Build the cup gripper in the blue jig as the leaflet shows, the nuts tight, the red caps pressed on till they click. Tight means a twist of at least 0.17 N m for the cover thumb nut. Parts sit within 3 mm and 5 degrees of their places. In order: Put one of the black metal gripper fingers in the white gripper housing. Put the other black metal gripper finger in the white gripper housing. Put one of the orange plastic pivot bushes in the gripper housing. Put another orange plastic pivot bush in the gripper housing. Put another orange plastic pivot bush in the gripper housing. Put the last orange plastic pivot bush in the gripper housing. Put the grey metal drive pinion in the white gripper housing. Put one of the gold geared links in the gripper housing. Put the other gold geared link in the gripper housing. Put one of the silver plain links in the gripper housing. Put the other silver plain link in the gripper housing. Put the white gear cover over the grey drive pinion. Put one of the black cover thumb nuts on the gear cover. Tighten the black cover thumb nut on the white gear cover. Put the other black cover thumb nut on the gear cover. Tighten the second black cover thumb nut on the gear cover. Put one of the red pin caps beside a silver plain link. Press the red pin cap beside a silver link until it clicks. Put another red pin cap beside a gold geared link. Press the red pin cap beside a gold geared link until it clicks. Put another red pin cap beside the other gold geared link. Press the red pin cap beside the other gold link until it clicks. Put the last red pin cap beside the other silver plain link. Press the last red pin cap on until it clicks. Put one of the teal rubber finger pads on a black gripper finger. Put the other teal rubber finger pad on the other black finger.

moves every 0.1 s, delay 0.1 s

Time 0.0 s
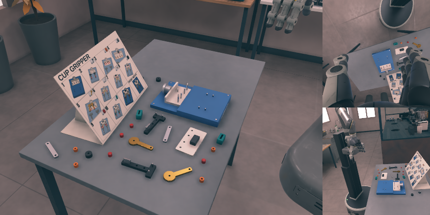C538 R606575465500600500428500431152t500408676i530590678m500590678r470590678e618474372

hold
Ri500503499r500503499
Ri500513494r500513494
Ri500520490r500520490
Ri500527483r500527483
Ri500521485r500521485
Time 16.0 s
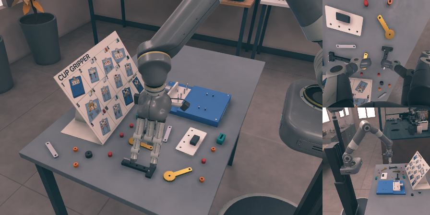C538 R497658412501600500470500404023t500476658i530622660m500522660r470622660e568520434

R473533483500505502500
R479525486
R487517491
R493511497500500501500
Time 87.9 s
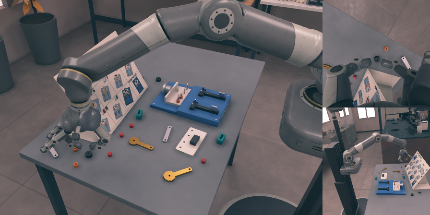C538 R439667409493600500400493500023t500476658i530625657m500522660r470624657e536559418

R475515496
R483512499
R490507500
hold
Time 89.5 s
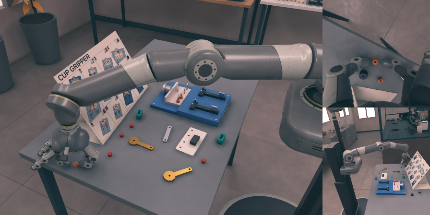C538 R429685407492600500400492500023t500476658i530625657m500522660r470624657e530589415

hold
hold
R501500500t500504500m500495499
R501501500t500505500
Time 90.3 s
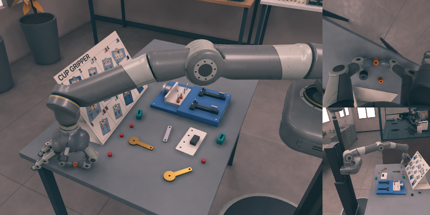C538 R429686407491600500400491500011t500481658i530625657m500516660r470624657e530589415

Rt500500499i500497503m500498498r500497503
R501500500i500494505r500493506
R501496500t500502499i500494505m500497499r500493506
R500490500i500495504r500495504
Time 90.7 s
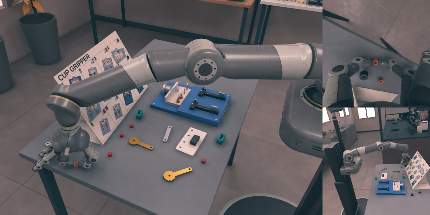C538 R429685407492600500400492500011t500480657i530621661m500515659r470620661e530589415

R501485501i500495504r500495503
R504483501i500494504r500496503
R512482502r500495503
R521483503i500497502r500496503
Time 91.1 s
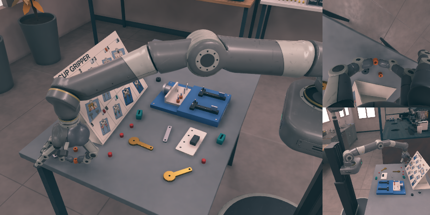C538 R430679407491600500400491500011t500480657i530614666m500515660r470614665e530583415

R529482504i500498502
R536481505e518446513
R541479509e523445514
R547478514i500500499
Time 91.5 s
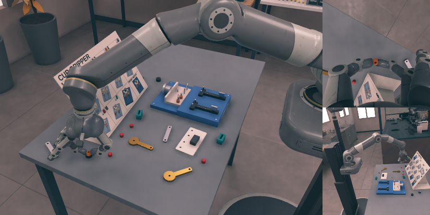C538 R446670410490600500400490500011t500480657i530611668m500515660r470611668e539553421

R551477519
R551479525i500500499
R548481531499503498500
R546483536499507498500
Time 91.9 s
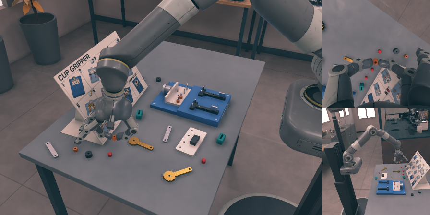C538 R466661419490599500401490501011t500480657i530611667m500515660r470611668e550536425

R543486541500512498500
R540488544500517498500
R536491546500520498500
R533493549500523498500
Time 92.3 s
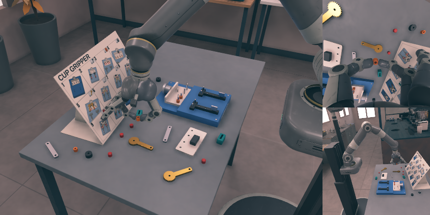C538 R484655437491600502403491521011t500480657i530611667m500515660r470611668e563523432

R531496551500525498500
R529499551499525498500
R526501552499525499500
R525503553500526499500
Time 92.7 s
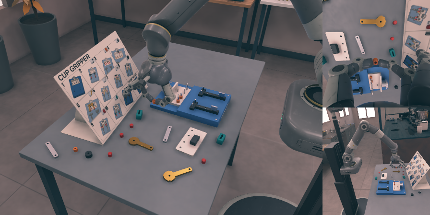C538 R498654463494600503420493560011t500480657i530611667m500515660r470611668e571518438

R525506553500525499500
R525509552500524499500
R526512552500523499500
R528514550500521499500
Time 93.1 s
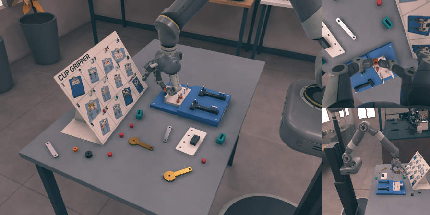C538 R509658486497600505448494585011t500480657i530611667m500515660r470611668e571520446

R530516546500517500500
R532518539500512500500
R531516530500507500500
R527513520
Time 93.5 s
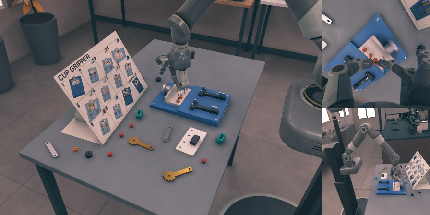C538 R521665503498600504465495594011t500480657i530611667m500515660r470611668e572523453

R519510512
R510509505
R504506502
hold
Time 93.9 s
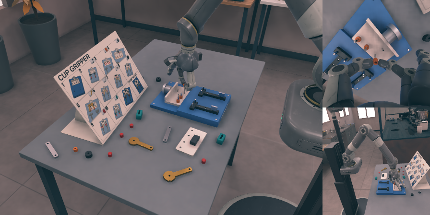C538 R528669507498600504466495594011t500480657i530611667m500515660r470611668e573524459

R500500500
hold
hold
R500502500501500500500
R500503501
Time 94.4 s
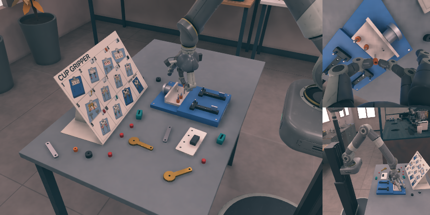C538 R528669507498600505466495594011t500480657i530611667m500515660r470611668e573524458

R500504500
R500505500
R500509500
R500513500
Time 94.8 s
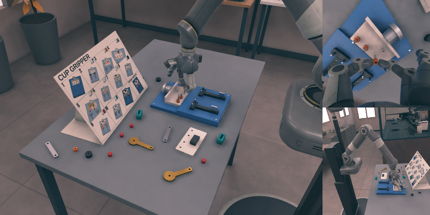C538 R528671507498600505466494594011t500480657i530611667m500515660r470611668e572525459

R500513500
R500509500
R500504500
hold
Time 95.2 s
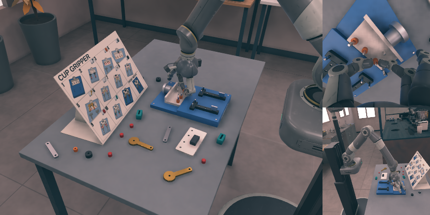C538 R528676508498600505466494594011t500480657i530611667m500515660r470611668e570528461

hold
R500501500i500500501
Rt500501500i500500501m500499500
R500501500t500499500i500499500m500501500
R500501500t500498500i500499500m500502500
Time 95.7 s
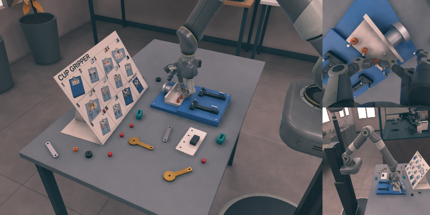C538 R528677508498600505466494594011t500480657i530612667m500515660r470611668e570528461

R500500500t500496500m500504500
R500498500t500495500m500505500
R500494500t500497500i500506496m500505500r500505496
R500488499i500510493r500509493
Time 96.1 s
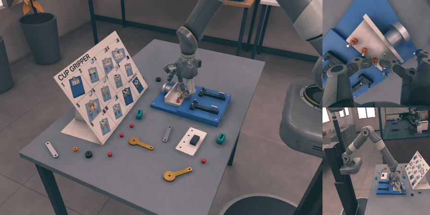C538 R528676508498600505466494594019t500476658i530610667m500519660r470611668e570528461

R498477497i500510493r500511492
R495468493500498500500i500508494r500509493
R490466482500490500500i500505496
R483469470499483499500r500502498
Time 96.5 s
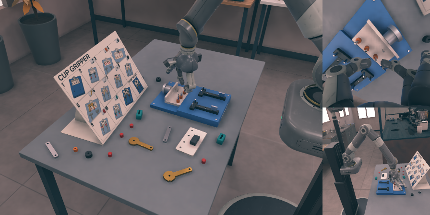C538 R527667506498600506465494593022t500476657i530621660m500522660r470623659e573523456

R476474461499477499500i500502498r500504497
R472478455499472499500
R471483453499470499500r500502498
R470486453499468499500
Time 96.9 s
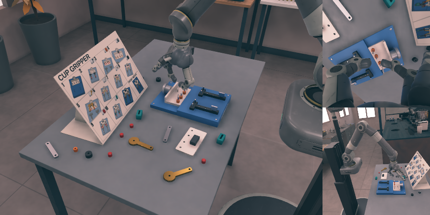C538 R516654487496600504431495572023t500475657i530624657m500522660r470624657e578516446

R471488453499467499500
R471489453499466499500
R471491453499466499500
R471492454499466499500
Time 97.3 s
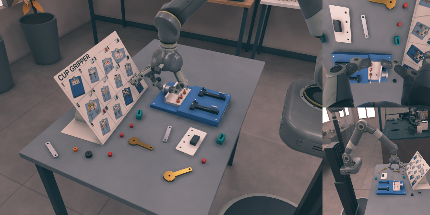C538 R505649468497600502406496535023t500475658i530625657m500522660r470625657e577515443

R472492454499465499500
R472493454500465500500
R472494454500466500500
R471493453500466499500
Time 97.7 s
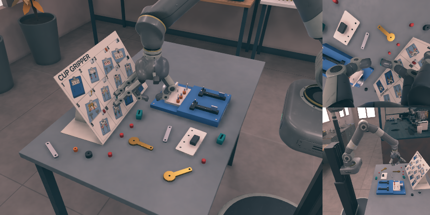C538 R493646447498600500402498481023t500475658i530625657m500522660r470625657e572517439

R470494453500467499500
R470494452500468500500
R470495450500469500500
R470495450500470500500
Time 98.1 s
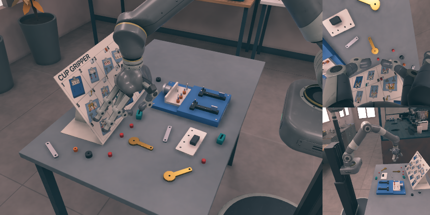C538 R480643426499600499424499435023t500475658i530625657m500522660r470625657e564523435

R471496452500473500500
R472498455500478500500
R476500461500485500500
R481502468500492501500
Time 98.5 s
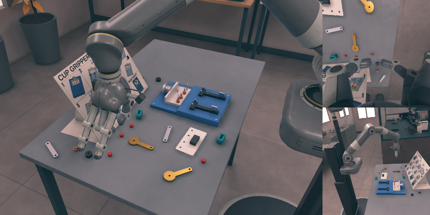C538 R467641405501600500457500410023t500475658i530625657m500522660r470625657e554532428

R487503479
R493504488
R497503495
hold
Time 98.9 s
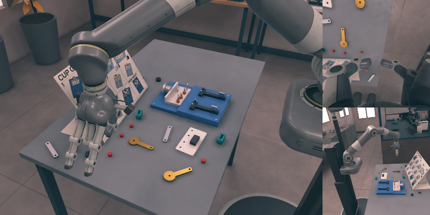C538 R461643394500600500463500407023t500475658i530625657m500522660r470625657e549538423

hold
hold
hold
B501500500
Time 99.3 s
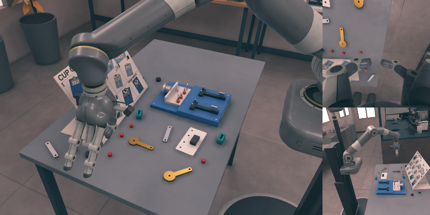C538 R461643394500600500463500407023t500475658i530625657m500522660r470625657e548538423

B508500500
B522500500
B537500501
R497502502500499499500 B548500501
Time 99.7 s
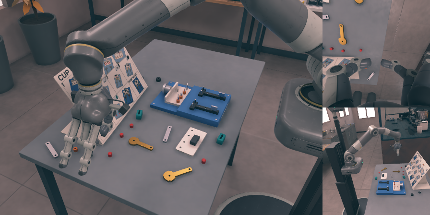C538 R453643397499600500463500407023t500475658i530625657m500522660r470625657e540537426

B554500501
R500499500500500500500 B556500501
R500500500 B553500501
B545500500
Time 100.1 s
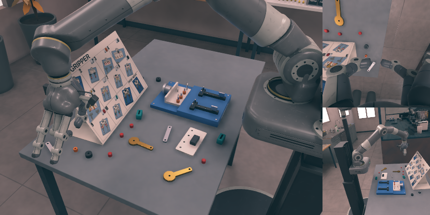C538 R431643407500600500464500407023t500475658i530625657m500522660r470625657e518538436

B533500500
B518500500
hold
hold
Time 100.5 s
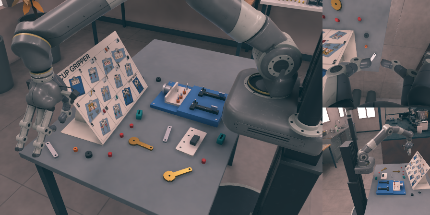C538 R422643411500600500464500407023t500475658i530625657m500522660r470625657e510538440

hold
hold
hold
hold
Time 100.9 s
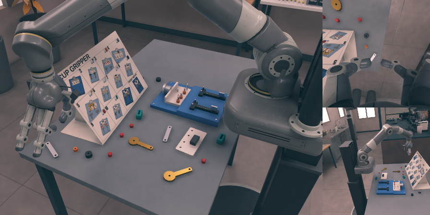C538 R423643411500600500464500407023t500475658i530625657m500522660r470625657e510538440

R499499500
R496501500
R493508499500497500500
R492517499499493499500
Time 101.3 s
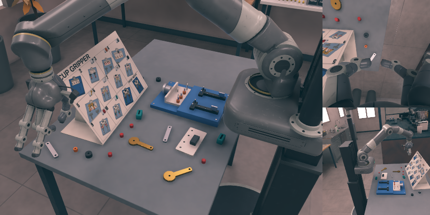C538 R422644410500600500464500407023t500475658i530625657m500522660r470625657e510538439

R494525502499486498500
R497529505499480497500
R502533510498474496500
R506535515498469496500
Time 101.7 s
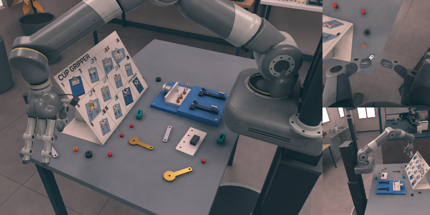C538 R420655411504600499489499401023t500475658i530625657m500522660r470625657e504547440

R508533518499470496500
R509527519500474497500
R508521518500479497500
R507517517500485498500
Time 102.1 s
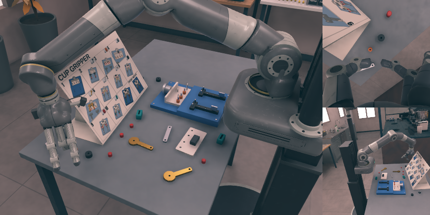C538 R424669420511599501535497406023t500475658i530625657m500522660r470625657e500556447

R504512514501492499500
R502506509
R501502504
hold
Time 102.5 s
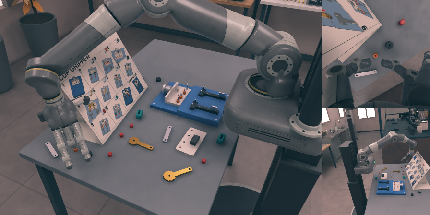C538 R425673425512599503542498409023t500475658i530625657m500522660r470625657e500557448

hold
hold
R500506499
R500513499
R500519499
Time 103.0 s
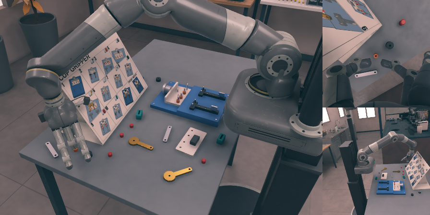C538 R425674425512599503542498409023t500475658i530625657m500522660r470625657e499558448

R500521500
R501518500
R500514500
R500509500
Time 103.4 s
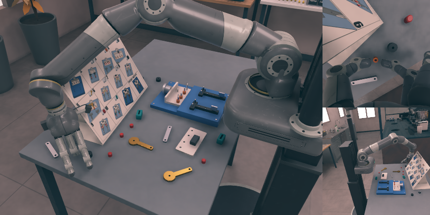C538 R425683424512599503541498409023t500475658i530625657m500522660r470625657e497564448

R501505500
R500502500
hold
hold
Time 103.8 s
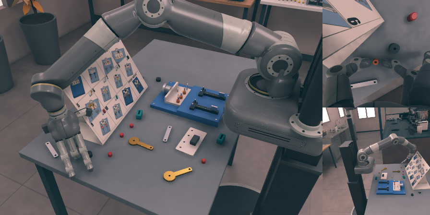C538 R425685424512599503541498409023t500475658i530625657m500522660r470625657e497565448

hold
Rt500505500m500495500
hold
Rm500495500
Rt500503500m500495500
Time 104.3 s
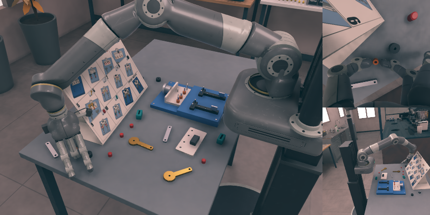C538 R425685424512599503541498409016t500478658i530625657m500518660r470625657e497565448

Rt500503500m500495500
Rt500503500m500495500
R500501500t500500499i500499501m500498498r500499501
Ri500494505m500498498r500494505
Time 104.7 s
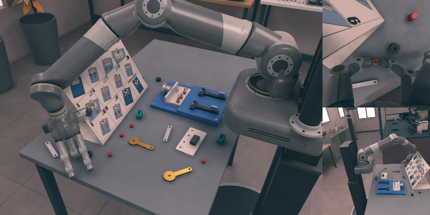C538 R425685424512599503541498409010t500481658i530625657m500515661r470625657e497565448

Ri500493506r500493506
Rt500502500i500492506m500497499r500493506
Rt500502500i500492506r500493505
hold
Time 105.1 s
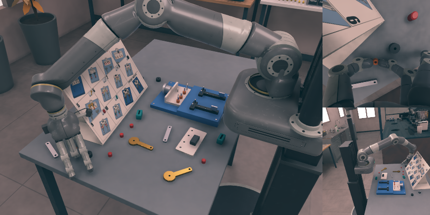C538 R425686424512599503541498409010t500480657i530618662m500514660r470618662e497565448

R500498501i500495503r500496503
R500494501i500497502r500494504
R501488499
R502482497
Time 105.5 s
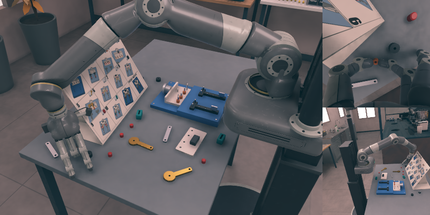C538 R425684425512599503541497409010t500480658i530611667m500514660r470614665e497564448

R506478493
R510475486
R516472480500502500500
R522466476500506500500
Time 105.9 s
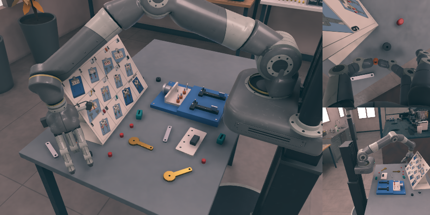C538 R427675421512599503541498409010t500480658i530611667m500514660r470611668e500556447

R530463479500512499500
R537463485500520499500
R543466494500527499500
R547471503500530499500
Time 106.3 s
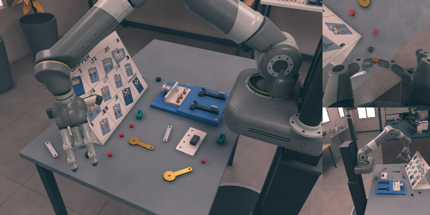C538 R440660412511599501524498403010t500480658i530611667m500514660r470611668e509539446

R548478512499532500500
R548484520499533499500
R547488526500534499500
R545492529500534499500
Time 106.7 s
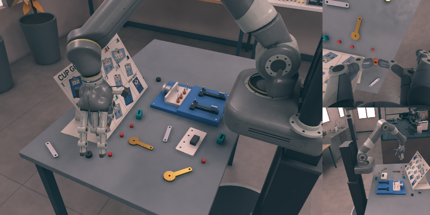C538 R461650417510599495476498403010t500480658i530611667m500514660r470611668e527521449

R543496531500535499500
R540498533500535499500
R538500535500535499500
R537501536500535499500
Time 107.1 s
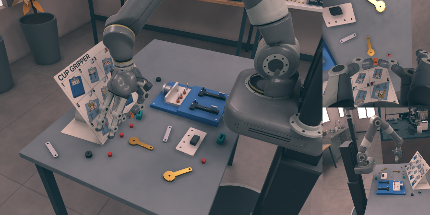C538 R479647430506599491430498429010t500480658i530611667m500514660r470611668e545509450

R536503536500535499500
R534504537501535499500
R533505538501535499500
R532505539500535499500
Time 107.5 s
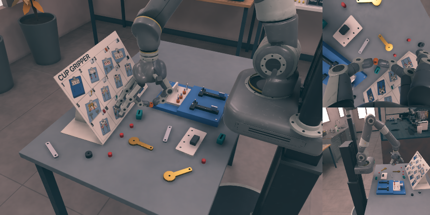C538 R495648447501599489403498476010t500480658i530611667m500514660r470611668e558504449

R531506541500535499500
R530507541501534499500
R530509542501534499500
R529509543501533499500
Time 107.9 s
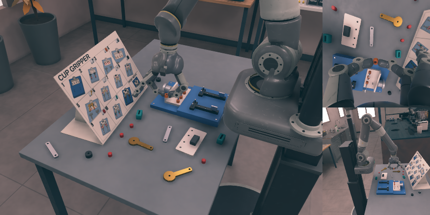C538 R508651465496599490405499530010t500480658i530611667m500514660r470611668e565502451

R528510545500532499500
R526511547500532499500
R524512548501530499500
R523512548501528499500
